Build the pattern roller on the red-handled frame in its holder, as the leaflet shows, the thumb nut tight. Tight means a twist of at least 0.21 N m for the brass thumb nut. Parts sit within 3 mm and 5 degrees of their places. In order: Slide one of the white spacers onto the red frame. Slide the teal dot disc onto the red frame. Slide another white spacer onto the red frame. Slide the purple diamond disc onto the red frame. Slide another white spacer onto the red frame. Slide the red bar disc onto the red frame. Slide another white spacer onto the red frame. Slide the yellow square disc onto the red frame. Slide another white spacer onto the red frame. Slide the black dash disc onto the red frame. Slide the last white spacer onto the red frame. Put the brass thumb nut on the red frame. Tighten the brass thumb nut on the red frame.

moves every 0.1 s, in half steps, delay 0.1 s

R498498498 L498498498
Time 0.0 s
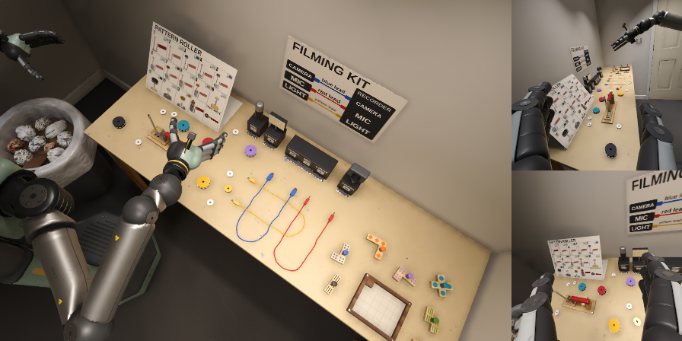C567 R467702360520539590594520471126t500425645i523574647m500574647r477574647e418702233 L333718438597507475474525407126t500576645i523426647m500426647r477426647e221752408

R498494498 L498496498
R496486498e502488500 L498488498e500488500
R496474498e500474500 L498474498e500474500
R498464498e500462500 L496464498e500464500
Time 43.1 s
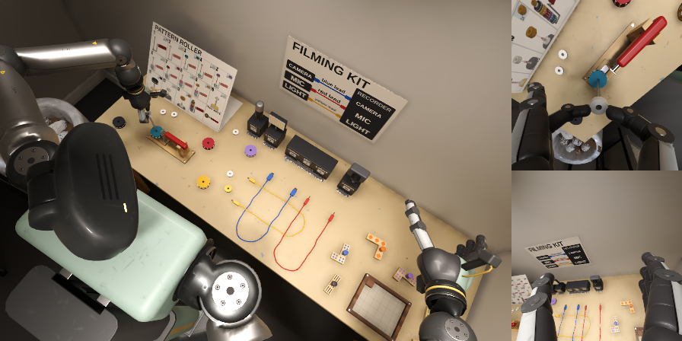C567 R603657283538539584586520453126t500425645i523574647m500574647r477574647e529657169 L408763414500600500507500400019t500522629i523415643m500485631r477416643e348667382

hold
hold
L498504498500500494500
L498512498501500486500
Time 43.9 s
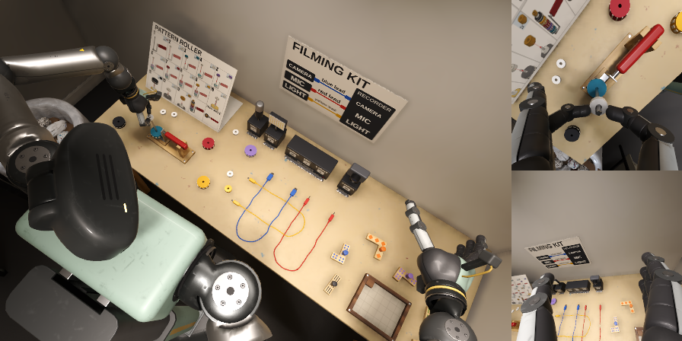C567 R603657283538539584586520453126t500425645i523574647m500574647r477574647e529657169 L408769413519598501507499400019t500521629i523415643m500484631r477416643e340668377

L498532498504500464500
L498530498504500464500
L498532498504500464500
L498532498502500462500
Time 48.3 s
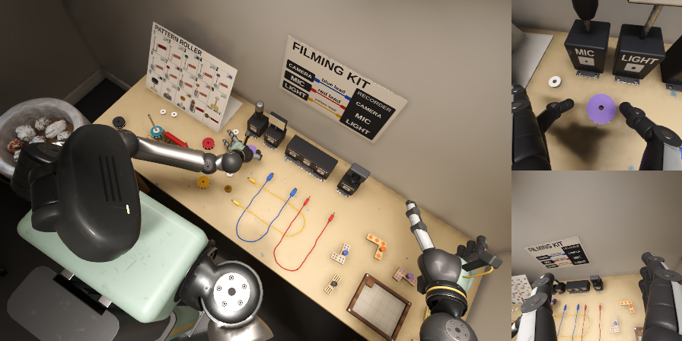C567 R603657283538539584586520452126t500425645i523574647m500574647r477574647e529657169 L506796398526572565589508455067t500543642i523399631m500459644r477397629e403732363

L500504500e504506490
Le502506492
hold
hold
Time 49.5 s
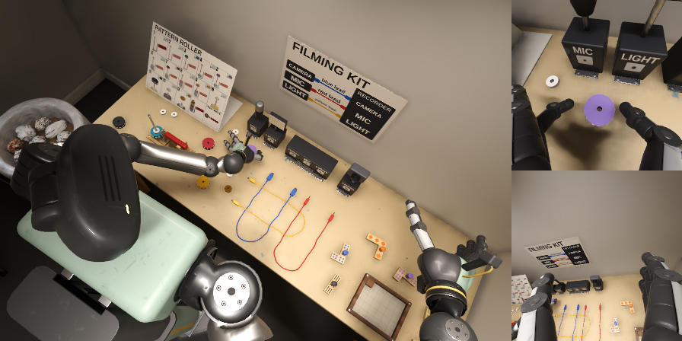C567 R603657283538539584586520453126t500425645i523574647m500574647r477574647e529657169 L506797398526571565589508456067t500543642i523399631m500459644r477397629e405734360

L500532502t500498497m500502498
L500532500t500495492m500505493
L500524500t500492488m500508489
L498516498t500490490m500509490e505510484
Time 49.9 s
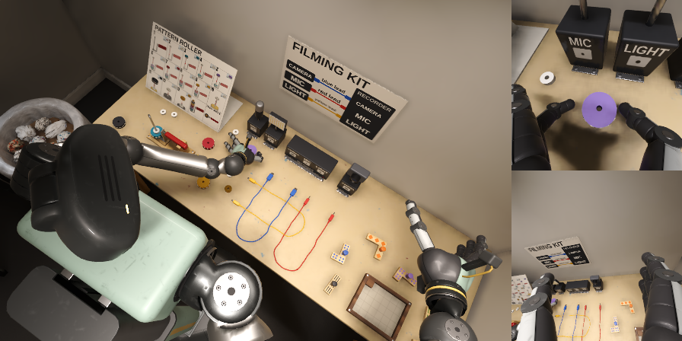C567 R603657283538539584586520453126t500425645i523574647m500574647r477574647e529657169 L507803398526571565589508456062t500541639i523399631m500461641r477397629e407735359

L496510500t500492493m500509493e503510482
Lt500496500m500500501
Lt500501507i500500499m500504501r500502501
Lt500502509i500503502m500508500r500505504
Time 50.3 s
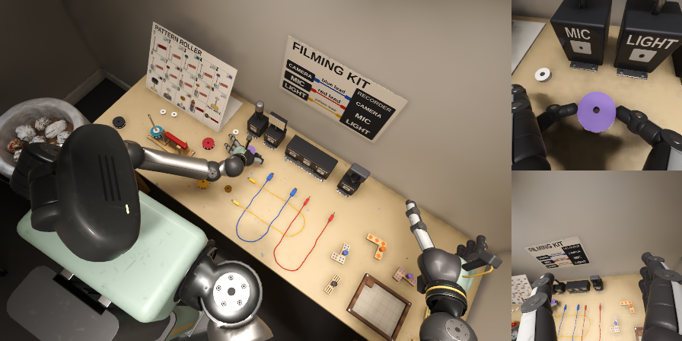C567 R603657283538539584586520453126t500425645i523574647m500574647r477574647e529657169 L507805398526572565589508456050t500534630i523399631m500466633r477397629e407737356

Lt500501507i500506505m500511498r500506505
Lt500498503i500506505m500510496r500506505
L498498500t500495497i500504503m500509494r500506505
L498492500t500494496i500504502r500506505
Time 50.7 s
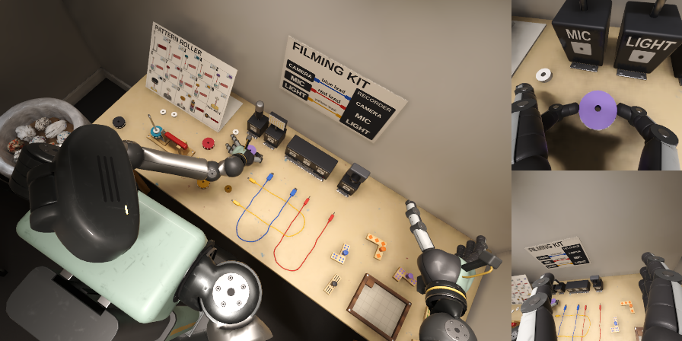C567 R603657283538539584586520453126t500425645i523574647m500574647r477574647e529657169 L507805398526571565589508456049t500536638i523406637m500469633r477403633e407737356

L494474500500502500500t500493495i500503502m500507497r500507505
L484454501500504500500i500503502m500506498r500507505
L452434506500512500500i500506503m500506499
L419422512500520500500i500504502r500504503e385484525
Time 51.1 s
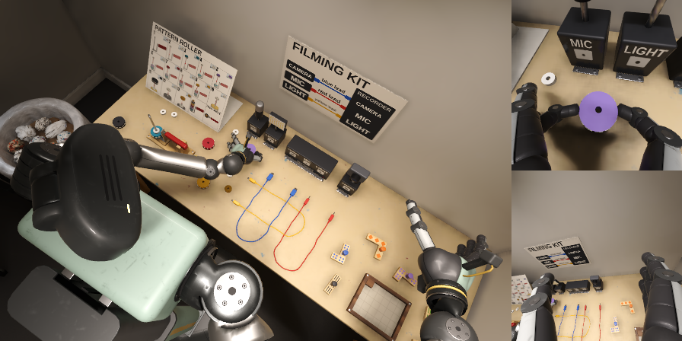C567 R603657283538539584586520453126t500425645i523574647m500574647r477574647e529657169 L506800398527572564589508454049t500536635i523410639m500469631r477410639e404736358

L397424517500526500500i500503502e357480512
L389432519500528500500i500504502r500501500
L383440519502530498500i500504502r500499499e351474471
L383446517502530498500i500502501e361454478
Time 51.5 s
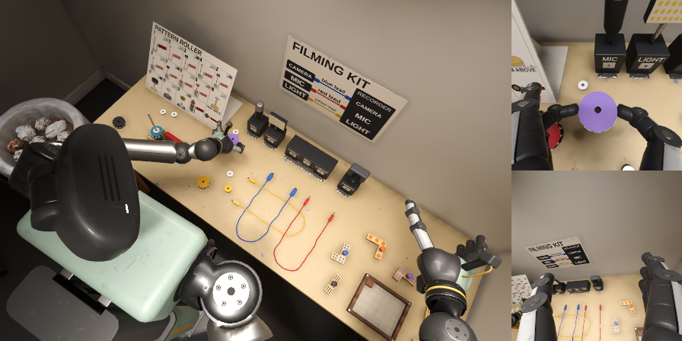C567 R602657283538539584586520453126t500425645i523574647m500574647r477574647e529657169 L486784402537572558579508440049t500536634i523416642m500469631r477413642e375733359

L383448519500530500500i500502501e370428494
L383452519500532500500e378400509
L379454519498532500500
L379454517498532500500
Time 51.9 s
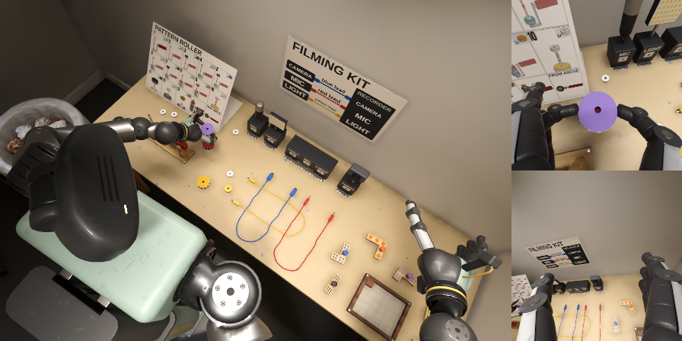C567 R603657283538539584586520453126t500425645i523574647m500574647r477574647e529657169 L462773405550571549564509423049t500536634i523419644m500469631r477416643e346718358

L379454519498532500500
L379454519500532500500
L381456517500532500500
L383460517500532500500
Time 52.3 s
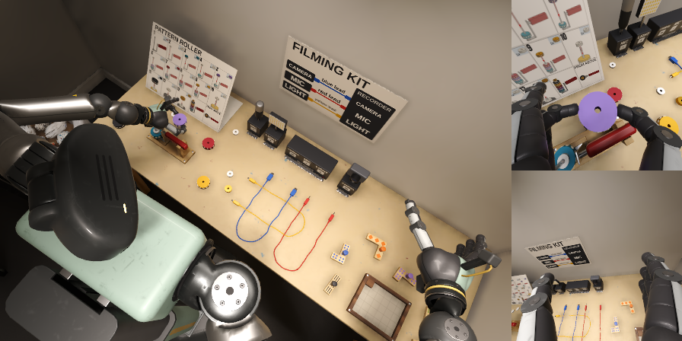C567 R602657283538539584586520453126t500425645i523574647m500574647r477574647e529657169 L436763409560571536544508411049t500536634i523420644m500469631r477416643e326684359

L397474517500528500500
L411490516498522500500
L436504509498516500500
L456510506500512500500
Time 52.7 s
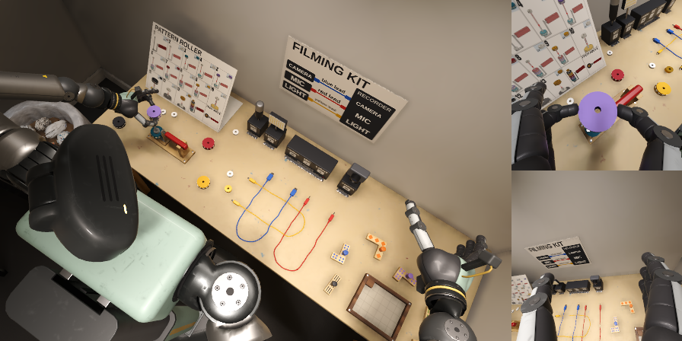C567 R603657283538539584586520453126t500425645i523574647m500574647r477574647e529657169 L414757413566572523525508403049t500536634i523420644m500469631r477416643e325653359

L478510503
L492508500
hold
L500500498
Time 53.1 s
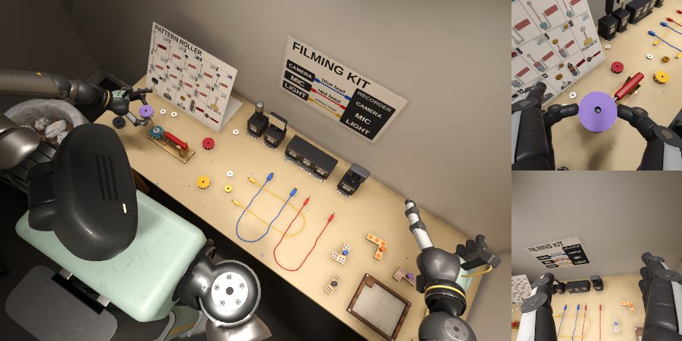C567 R602657283538539584586520453126t500425645i523574647m500574647r477574647e529657169 L408759414567572519519508402049t500536634i523420644m500469631r477416643e325652359

hold
hold
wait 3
L502500496
hold
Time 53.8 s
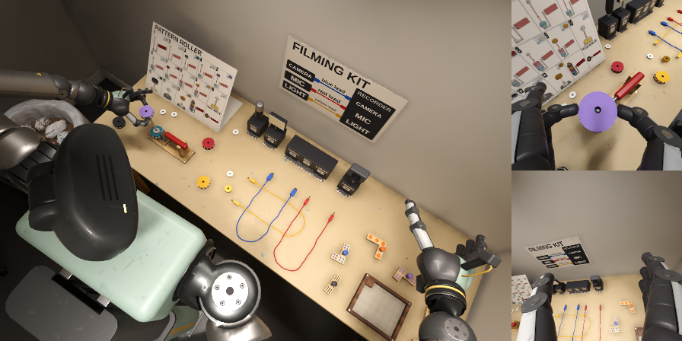C567 R602657283538539584586520453126t500425645i523574647m500574647r477574647e529657169 L408760414567572519520508402049t500536634i523420644m500469631r477416643e325652359

L500498498
hold
hold
L500500500498500498500
L502504500494500496500
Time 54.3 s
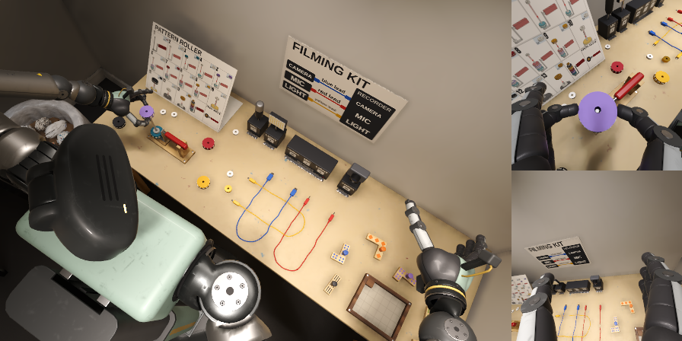C567 R602657283538539584586520453126t500425645i523574647m500574647r477574647e529657169 L409760413567572519520508402049t500536634i523420644m500469631r477416643e325652359

L502508500494500496500
L500510500
L500510498
L500510498
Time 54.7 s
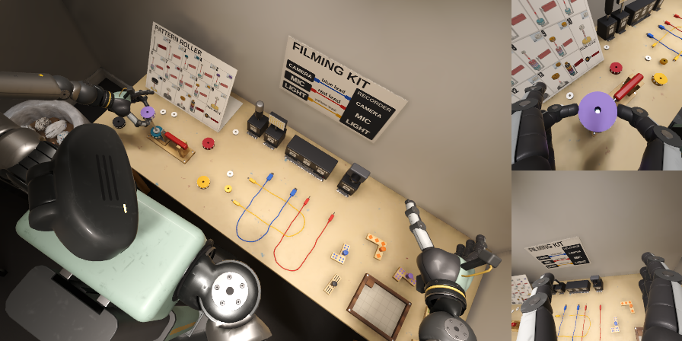C567 R602657283538539584586520453126t500425645i523574647m500574647r477574647e529657169 L409762414569571517520504402049t500536634i523420644m500469631r477416643e325656359

L498506498
L498502498
hold
hold
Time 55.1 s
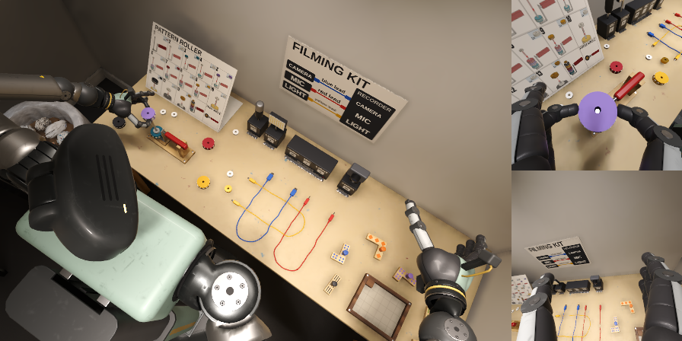C567 R602657283538539584586520453126t500425645i523574647m500574647r477574647e529657169 L409763414569571517520504402049t500536634i523420644m500469631r477416643e324657359

hold
L500510498
L500526498500500498500
L500546500500500496500
L498564500500500496500
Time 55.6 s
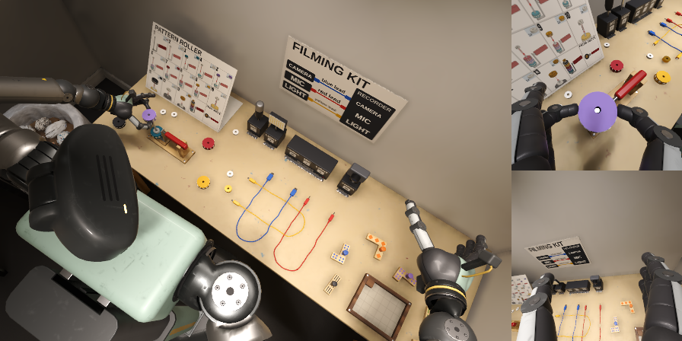C567 R603657283538539584586520453126t500425645i523574647m500574647r477574647e529657169 L409767414569570517520504402049t500536634i523420644m500469631r477416643e324661359

L498574498500500494500
L500572498502500494500
L500562498
L500550498t500495498m500506499r500496498
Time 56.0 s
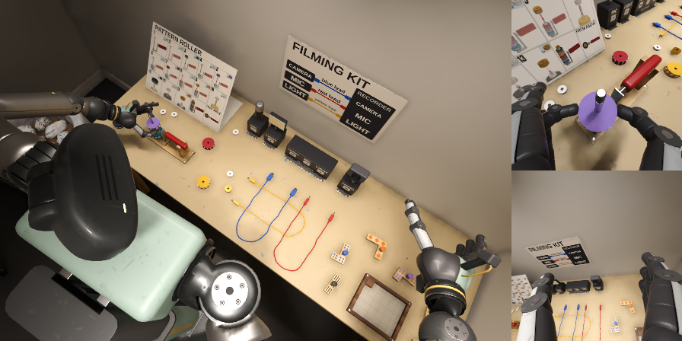C567 R602657283538539584586520453126t500425645i523574647m500574647r477574647e529657169 L409783414572567517520504402049t500536634i523420644m500469631r477416643e324678357

L500536500500500500500t500498500m500502500r500499499
L500524500t500500501m500500501r500501500
L500512498t500501501m500500501r500501501
Lt500501502m500499502
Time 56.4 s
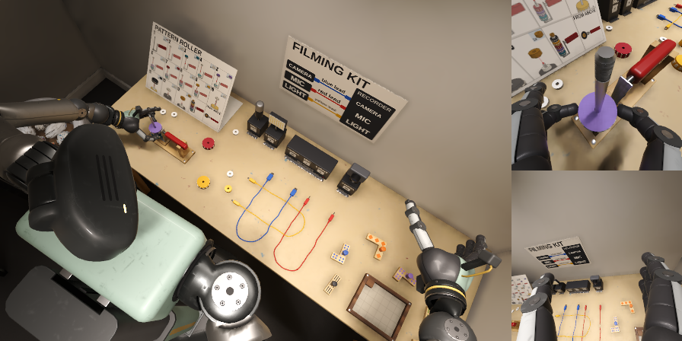C567 R602657283538539584586520453126t500425645i523574647m500574647r477574647e529657169 L409790414572567517519504402051t500537635i523420644m500467632r477416643e325688356

Lt500502502m500499502
Lt500504505i500496498m500496506r500497499
Lt500507507i500490494m500493509r500492495
Lt500505505i500487492m500494508r500488492
